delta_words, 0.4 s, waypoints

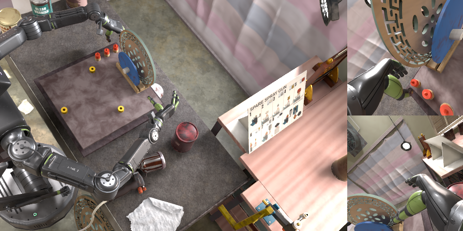R 180 1378 800, -22 24 95, 97 -9 24, 96, tips 15 -12 123, 21 106 124, 4 106 125, -13 107 122, -28 104 102. L -57 1486 1174, -1 100 0, -98 -1 -19, 42, tips 15 -18 125, 21 -75 125, 4 -76 125, -12 -76 122, -28 -78 109. Base. Camera 2452, 15 88 45, 99 -17 0

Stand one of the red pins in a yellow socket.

R right 0 L right 1 down 4 near 4 tipaway 0 close 1t500500500i500500500m500500500r500499500l500500500 B500500500
